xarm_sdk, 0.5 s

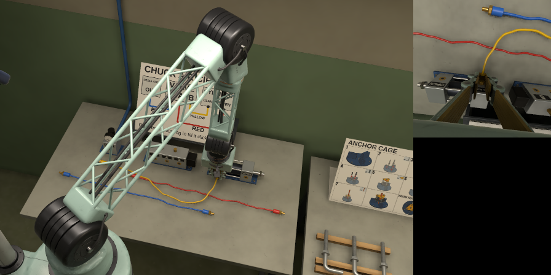R 625 -304 56, 27 0 -96, 1 100 0, 16. Base. Camera -427 -402 1563, 63 10 -77, 21 -98 5
arm.set_servo_cartesian([625.5, -303.8, 55.7, 179.9, 15.6, 179.5])
arm.set_gripper_position(78)
base.move(0.0, 0.0, 0.0)

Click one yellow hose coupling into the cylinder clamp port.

arm.set_servo_cartesian([622.9, -304.2, 55.4, 180.1, 17.0, 179.6])
arm.set_gripper_position(74)
base.move(0.1, 0.0, 0.1)
